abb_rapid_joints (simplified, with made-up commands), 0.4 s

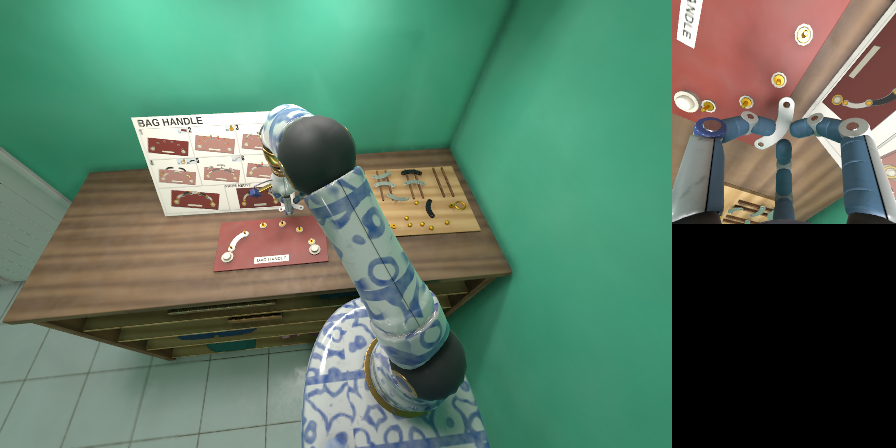R joints -36 42 -16 87 13 53 16, 534 230 67, 0 0 -100, 100 0 0, 18, tips 0 -19 133, 13 8 132, -14 8 132. Torso joints 518. Base. Head -6 56. Camera 11 144 710, 56 -6 -82, -10 -99 0
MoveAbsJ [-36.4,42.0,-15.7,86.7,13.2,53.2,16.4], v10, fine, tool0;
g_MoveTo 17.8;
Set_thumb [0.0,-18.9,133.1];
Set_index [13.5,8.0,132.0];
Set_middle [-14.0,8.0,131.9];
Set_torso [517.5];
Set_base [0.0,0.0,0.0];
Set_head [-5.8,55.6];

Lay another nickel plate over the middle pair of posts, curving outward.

MoveAbsJ [-41.7,46.6,-14.5,81.8,13.6,53.3,23.3], v200, fine, tool0;
g_MoveTo 3.2;
Set_thumb [0.0,-15.3,131.0];
Set_index [12.5,5.6,131.1];
Set_middle [-13.7,5.4,130.9];
